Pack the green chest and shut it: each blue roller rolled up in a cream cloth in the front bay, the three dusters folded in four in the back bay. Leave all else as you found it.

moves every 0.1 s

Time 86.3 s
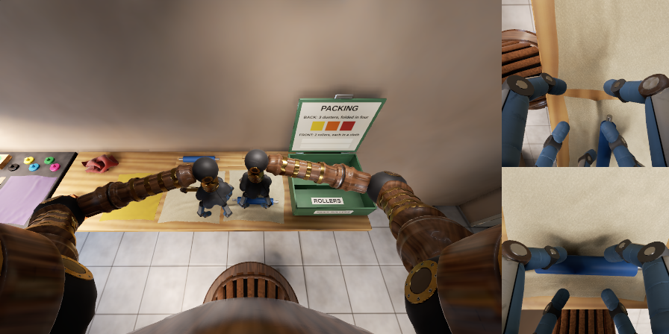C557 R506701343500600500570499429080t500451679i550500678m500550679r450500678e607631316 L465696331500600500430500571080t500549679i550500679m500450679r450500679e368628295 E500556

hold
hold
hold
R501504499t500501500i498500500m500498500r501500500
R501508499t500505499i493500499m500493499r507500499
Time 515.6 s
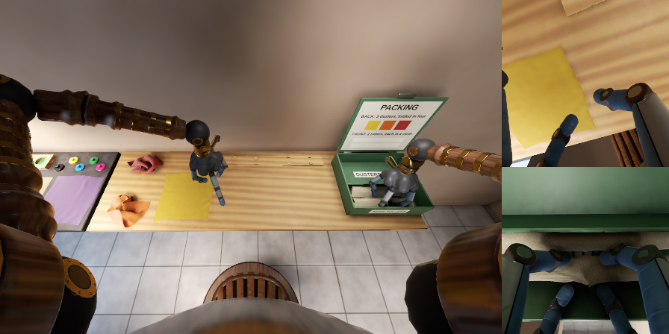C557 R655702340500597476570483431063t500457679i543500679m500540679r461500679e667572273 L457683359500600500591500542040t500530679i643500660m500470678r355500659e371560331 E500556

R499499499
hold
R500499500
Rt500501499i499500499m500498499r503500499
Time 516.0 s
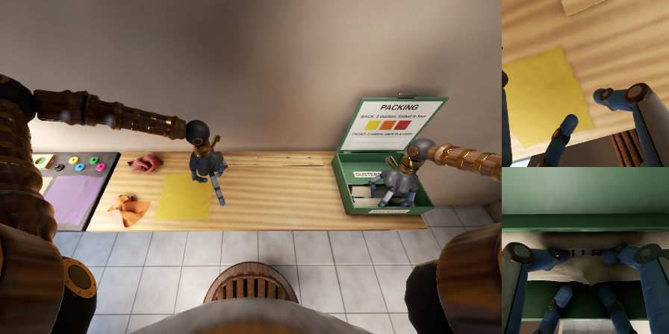C557 R655702340500597476570483431068t500454679i545500679m500542679r458500679e667572273 L457683359500600500591500542040t500530679i643500660m500470678r355500659e371560331 E500556

Rt500506498i492500498m500492498r509500497
R499499499t500510497i487500496m500487496r514500496
Rt500512496i484500494m500485494r515500494
R499496499t500498501i504500502m500507502r492500502
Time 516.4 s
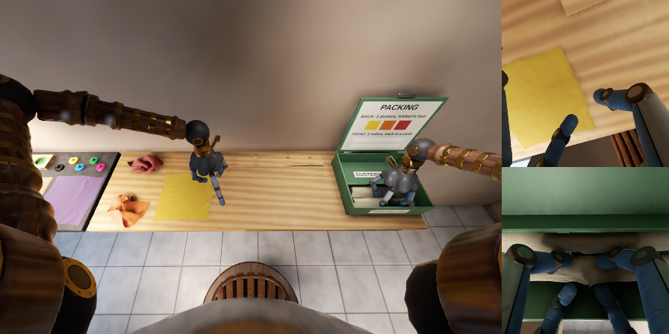C557 R655702340500597476570483431047t500464676i533500675m500531675r470500675e667572273 L457683359500600500591500542040t500530679i643500660m500470678r355500659e371560330 E500556

R499493499501500500500
R499490500502500500500t500493503
R499487500502500500500
R499484501502500500500
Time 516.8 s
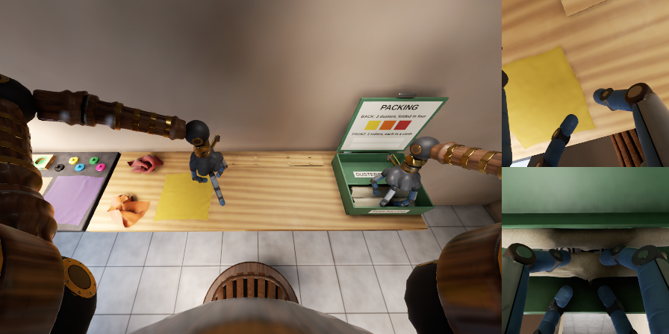C557 R655698341500597478570484431064t500458679i542500679m500542679r458500678e668569272 L457683359500600500591500542040t500530679i643500660m500470678r355500659e371560330 E500556

R499483502502500500500
R496481501503500500500
R494477501505500500500
R491473502506500500500
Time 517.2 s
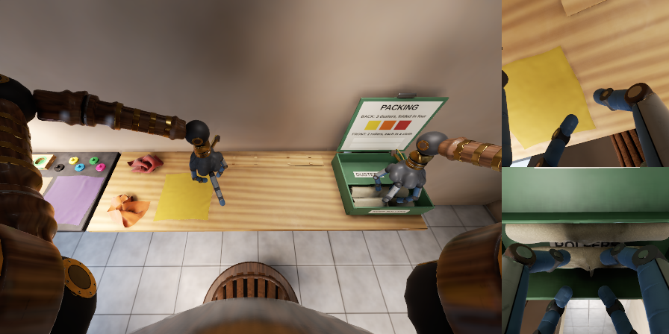C557 R654690342500599483570488430065t500457679i542500679m500542679r458500679e669563268 L457683359500600500591500542040t500530679i643500660m500470678r355500659e371560330 E500556

R488471502506500500500
R485474503506500500500
R483478504506500501500
R481483503504500501500e500494498
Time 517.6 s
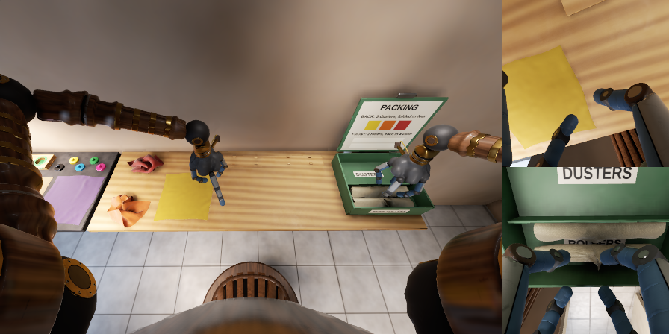C557 R648679344500600492570494429065t500457679i542500679m500542679r458500679e670555262 L457683359500600500591500542040t500530679i643500660m500470678r355500659e371560331 E500556

R478487503e499497504
R472489503501500500500e498498509
R466490502501500500500
R461490501501500500500
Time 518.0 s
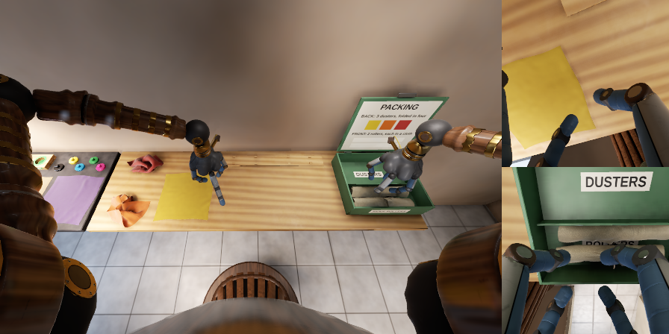C557 R636674346500600494570496429065t500457679i542500679m500542679r458500679e670553264 L457683359500600500591500542040t500530679i643500660m500470678r355500659e371560331 E500556

R458491500501500500500
R456492500501500500500
R454493500501500500500
R453493499501500501500
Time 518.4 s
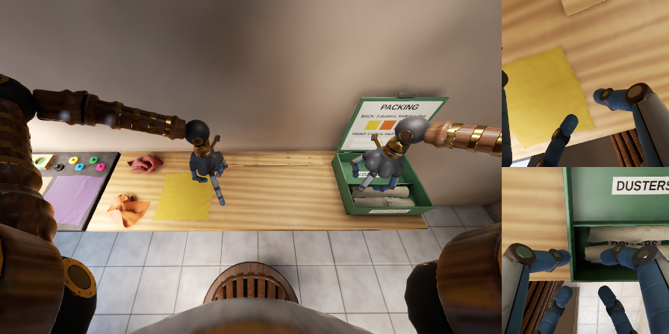C557 R618671347501600496570497429065t500457679i542500679m500542679r458500679e668551272 L457683359500600500591500542040t500530679i643500660m500470678r355500659e371560331 E500556

R452493498501500501500
R454494498501500500500
R456495498501500500500e491508526
R459496499
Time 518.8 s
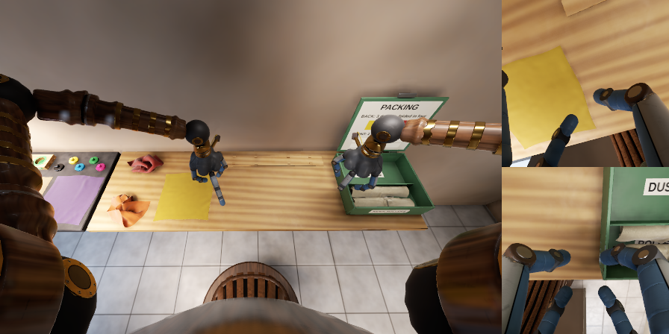C557 R598669346501600498570498429065t500457679i542500679m500542679r458500679e665552282 L458683359500600500591500542040t500530679i643500660m500470678r355500659e371560331 E500556

R462497498501500501500
R468497498502500500500
R474498498
R484498498
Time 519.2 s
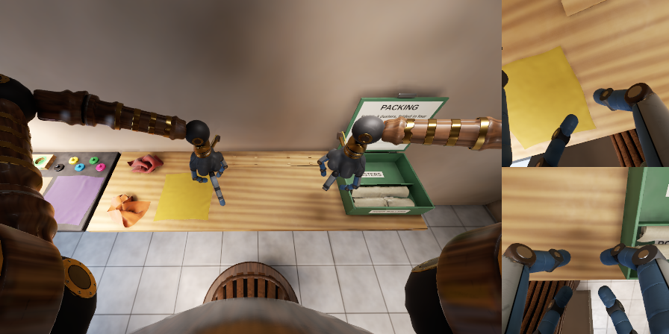C557 R584668346501600500570499429065t500457679i542500679m500542679r458500679e661555291 L458683359500600500591500542040t500530679i643500660m500470678r355500659e371560330 E500556

R493499498
hold
hold
hold
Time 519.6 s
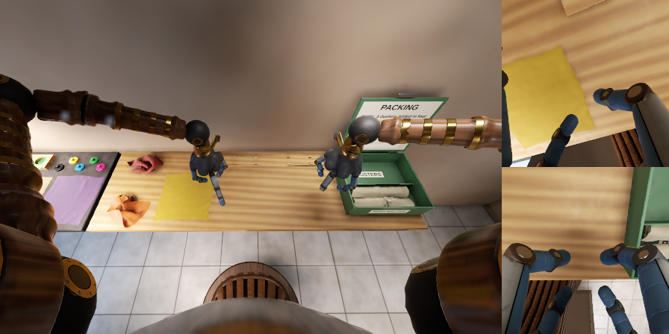C557 R582668346500600500570499429065t500457679i542500679m500542679r458500679e661555292 L458683359500600500591500542040t500530679i643500660m500470678r355500659e371560330 E500556

hold
hold
R500500500
hold
hold
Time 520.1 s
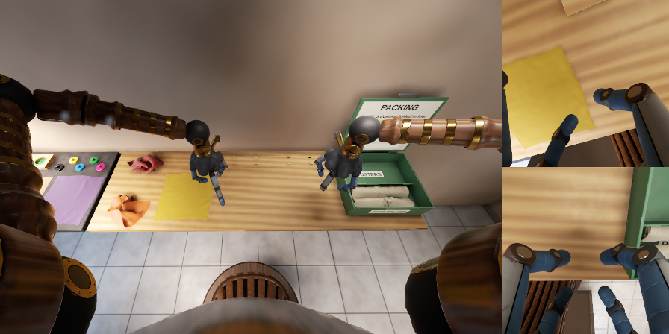C557 R583668346500600500570499429065t500457679i542500679m500542679r458500679e661555292 L458683359500600500591500542040t500530679i643500660m500470678r355500659e371560330 E500556

hold
Rt500498501i503500501m500502501r497500501
Rt500485504i521500505m500516504r479500505
Rt500465506i555500503m500539506r445500503
Rt500445501i584500488m500554501r416500488
Rt500449496i573500481m500551496r427500481
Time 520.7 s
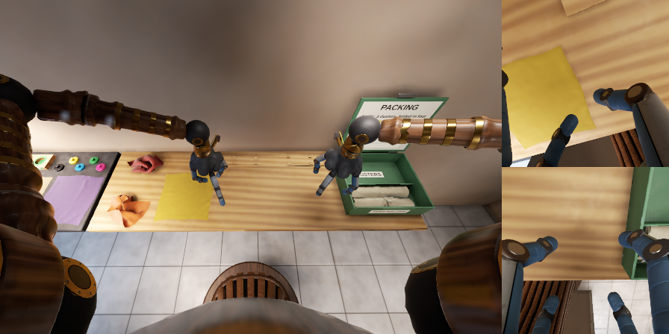C557 R583668346500600500570499429134t500423685i593500684m500577685r407500683e661555292 L458683359500600500591500542040t500530679i643500660m500470678r355500659e371560330 E500556

Rt500469494i544500481m500533494r455500481
Rt500489497i518500489r481500488
Rt500495498i513500489r487500490
Rt500497499i510500491r490500492
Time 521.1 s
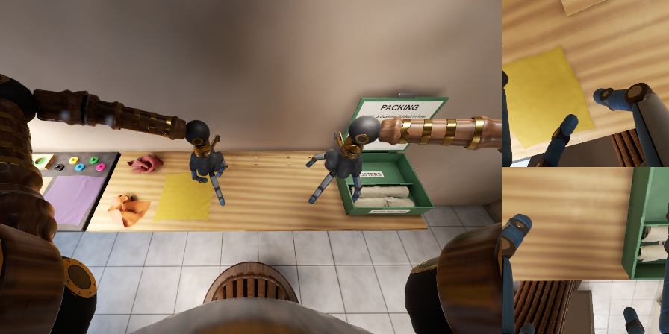C557 R583668346500600500570499429195t500392679i639500664m500609679r361500663e661555292 L458683359500600500591500542040t500530679i643500660m500470678r355500659e371560330 E500556

Rt500499500i507500494
R499499498t500504500m500499500 L499500499500498500500t500503500m500497501
R498500497500502500500i500500501r501500501 L497500498500494500500
R498502496500504500500t500504500i500500501m500497500r499500500 L496500497500490500500t500504500m500496500
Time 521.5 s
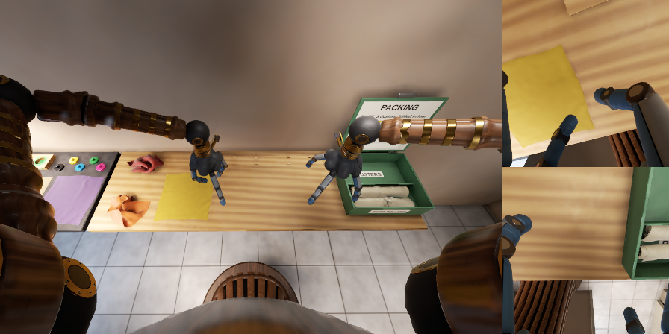C557 R582668346500600500569499428195t500393679i646500658m500608679r354500658e661555292 L457683359500600500589500546044t500532679i643500660m500469679r355500659e371561330 E500556

R498502495501504500500t500500501m500499500r500501500 L495501496500488500500t500503500m500496500
R498502494501504500500i499500501m500499500r501500501 L495503496500488500500t500503500
R497503493500504500500t500503500i500500499m500498500r500500499 L495504496500489500500t500504500m500496500
R497504493500503500500i501500499m500496499r498500498 L495504495500489500500m500497500
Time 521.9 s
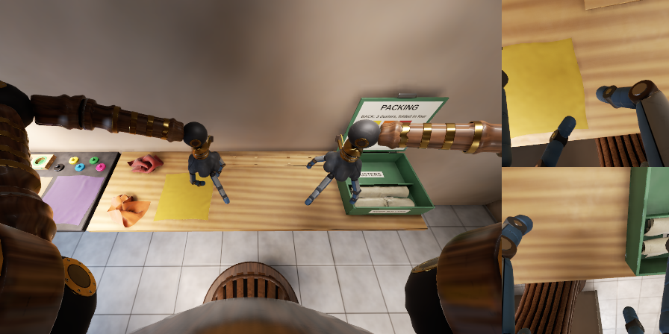C557 R582670344500600500564500423192t500394680i645500659m500606679r356500659e661557291 L455684358500600500579500561051t500536679i643500660m500465679r355500659e369563329 E500556

R497504492500503500500r498500498 L495504495500489500500t500504500m500495500
R497504492500504500500t500503499m500496499 L494505495500489500500
R497504492500504500500m500495500 L494506495500489500500t500504500m500495500
R497504492500504500500t500506499m500494500 L494507495501489500500m500497500
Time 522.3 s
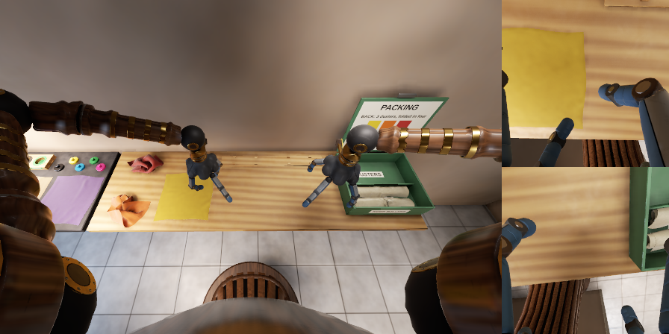C557 R581672341500600500560500420181t500399679i644500659m500600679r357500660e662559290 L453687356500600500568500574061t500540679i643500660m500460679r355500659e367566326 E500556

R497504491500504500500t500503500m500494500 L494507495501489500500t500505500m500495500
R496505490500503500500t500506500m500494500 L494508495500489500500t500503500m500497500
R496505491500503500500t500502500m500494500 L494508495500489500500t500505500m500495500
R497504491500504500500t500506500m500494500 L494508495500489500500t500503500m500497500
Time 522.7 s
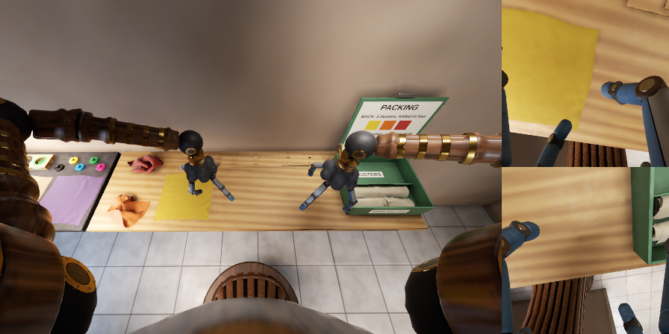C557 R579674337500600500556500417168t500405679i644500659m500593679r357500660e662562289 L451690355500600500554500584070t500545679i643500660m500456679r355500659e364570324 E500556

R497504491500504500500t500499501m500497501 L495509495500489500500t500505500m500495500
R497505491500504500500t500499501i501500499m500498501r498500498 L495509495500489500500t500503500m500497500
R497505490500504500500t500501500i502500498m500496500r497500497 L495509495500489500500t500505500m500495500
R497504491500504500500t500509500 L496509496500488500500t500503500m500497500
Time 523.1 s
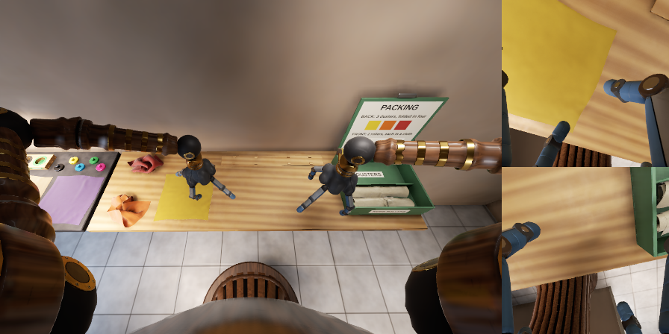C557 R578677334500600500550500413163t500406679i644500660m500589679r358500661e663565288 L448694353500600500539500592079t500550679i643500660m500451679r355500659e362574321 E500556

R497503491500504500500t500512500m500496500 L497510496501488500500t500505500m500494500
R498504491500504500500t500511500m500495500 L497510496501489500500t500502500m500497500
R497504491500504500500m500495500 L497512495500490500500t500504500m500495500
R497504490500504500500t500505500m500495500 L497514496500491500500
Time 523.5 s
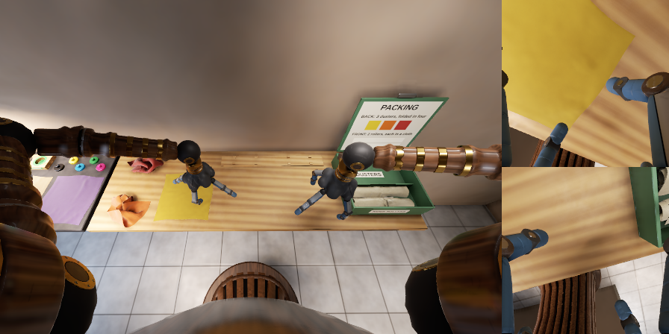C557 R577679331500600500545500410144t500419679i643500660m500583679r358500661e663568287 L447699351500600500522500597089t500554679i643500660m500446679r355500659e361580319 E500556

R497504490500504500500t500504500m500495500 L497516496500491500500t500504500m500496500
R498503491500504500500t500505500m500495500 L498517496500490500500
R498502492500505500500t500500499m500495500 L499515496501490500500t500503500m500497500
R498502494500504500500t500500499m500495500 L499513497501492500500
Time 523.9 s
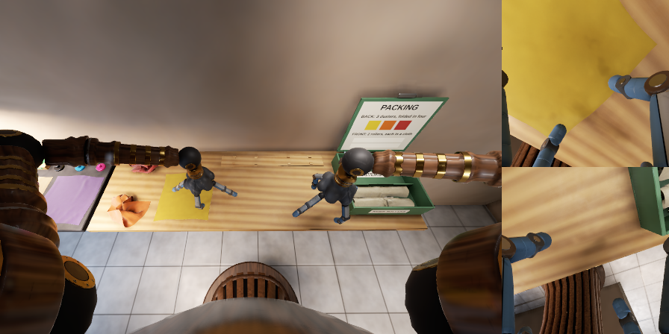C557 R576680327500600500538500408134t500424679i643500660m500577679r358500661e664570285 L447707350500600500507500600097t500558679i643500660m500442679r355500659e361587317 E500556

Rt500501500m500495500 L499510499500496500500
Rt500503500m500495500 L499508499
Rt500505500m500495500 L500506499
Rt500505500 L500504499
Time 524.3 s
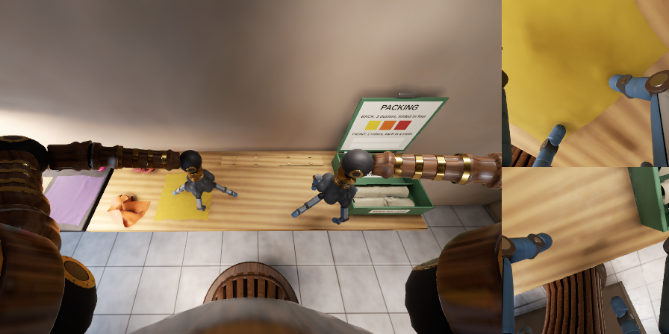C557 R576681326500600500537500407127t500426679i643500660m500572679r358500661e664571285 L446711350500600500504500600099t500559679i643500660m500441679r355500659e361590316 E500556

R500499499t500505500 Lt500501500m500499500
Rt500501500i502500498m500498500r497500497
Rt500501500i503500497m500499500r496500496
Rr495500496
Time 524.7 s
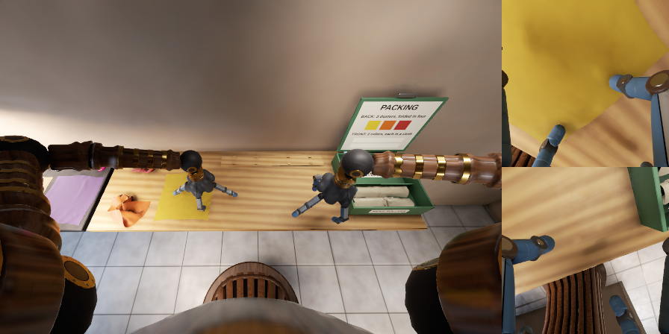C557 R576681327500600500537500407121t500429679i643500660m500569679r358500661e664571285 L446711350500600500504500600099t500559679i643500660m500441679r355500659e361590317 E500556

Ri503500497r496500496 L501502499t500501500
Rt500501500i502500498m500498500r497500497 L504502498
Ri503500497m500499500r498500498 L507502497m499499501
Rt500505500m500495500r499500499 L511502497t500501500
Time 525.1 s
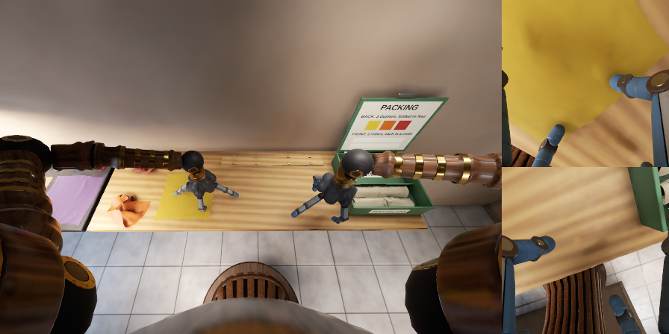C557 R576681327500600500537500407119t500430679i642500661m500569679r354500658e664571285 L448711350499600500504500600099t500560679i643500660m502441678r355500659e362591317 E500556

Rm500495500 L514502496m498498501
R500499498500502500500t500505500 L515502496m497498501
R499500497501502500500t500505500m500496500 L517502496
R499500496501502500500t500501500i503500497m500498500r501500501 L520502495
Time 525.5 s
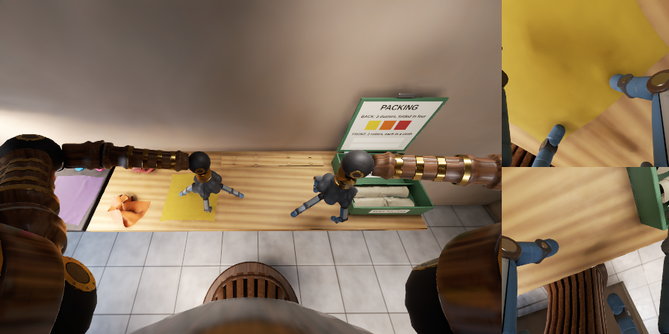C557 R576681326500600501535501406107t500437679i642500661m500563679r354500658e664572284 L455711349499600500504500600099t500560679i643500660m501441678r355500659e366593320 E500556

R499500495501502500500t500501500i504500496r499500500 L522502495m497497501
R499501495501502500500t500501500m500498500 L525502495m497497501
R499501494501502500500i504500497r502500502 L527502494
R499501492501502500500t500503500i505500496m500496500r501500501 L528502493m497497501
